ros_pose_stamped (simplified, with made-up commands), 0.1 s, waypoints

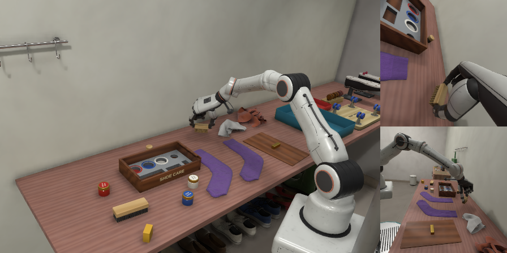R 763 -391 90, 17 -30 -94, 87 49 0, 43, tips 21 22 177, 21 110 178, 9 62 93, -14 58 83, -30 58 75. Camera 63 1028 871, 43 -79 -45, -86 -51 7
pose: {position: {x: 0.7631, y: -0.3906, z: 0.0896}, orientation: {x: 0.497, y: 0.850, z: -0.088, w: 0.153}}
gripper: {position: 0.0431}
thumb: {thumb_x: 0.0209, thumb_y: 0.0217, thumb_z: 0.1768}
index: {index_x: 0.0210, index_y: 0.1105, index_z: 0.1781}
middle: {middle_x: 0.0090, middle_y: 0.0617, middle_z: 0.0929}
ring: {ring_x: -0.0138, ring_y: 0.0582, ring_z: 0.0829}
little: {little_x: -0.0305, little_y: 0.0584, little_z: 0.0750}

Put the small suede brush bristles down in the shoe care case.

pose: {position: {x: 0.7613, y: -0.3426, z: 0.1099}, orientation: {x: 0.455, y: 0.874, z: -0.080, w: 0.152}}
gripper: {position: 0.0290}
thumb: {thumb_x: 0.0219, thumb_y: 0.0406, thumb_z: 0.1745}
index: {index_x: 0.0225, index_y: 0.0922, index_z: 0.1761}
middle: {middle_x: 0.0090, middle_y: 0.0622, middle_z: 0.0900}
ring: {ring_x: -0.0143, ring_y: 0.0591, ring_z: 0.0801}
little: {little_x: -0.0303, little_y: 0.0593, little_z: 0.0730}
